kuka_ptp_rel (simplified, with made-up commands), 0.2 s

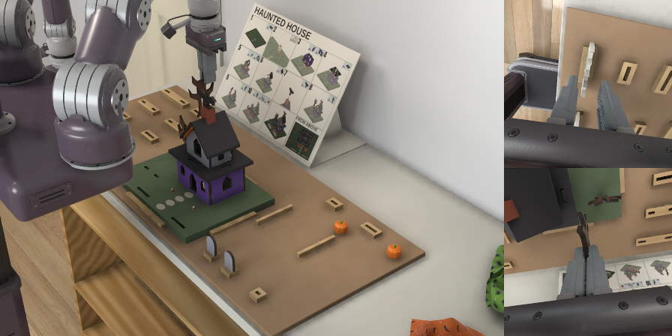R joints -36 54 11 61 -1 55 36, 487 124 252, 0 -1 -100, -1 100 -1, 6. L joints 50 67 -8 119 2 3 -142, 283 458 95, 0 0 -100, 100 1 0, 28. Torso joints 850. Base. Camera -433 -1339 1107, 49 69 -54, 81 -59 -2

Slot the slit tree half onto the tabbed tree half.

R: PTP_REL {A1 -3.06, A2 2.86, A3 -2.11, A4 -0.50, A5 0.24, A6 -0.27, A7 2.88}
R: GRIP(0.0)
L: PTP_REL {A1 -0.09, A2 -0.37, A3 0.45, A4 -0.05, A5 -0.07, A6 -0.07, A7 0.15}
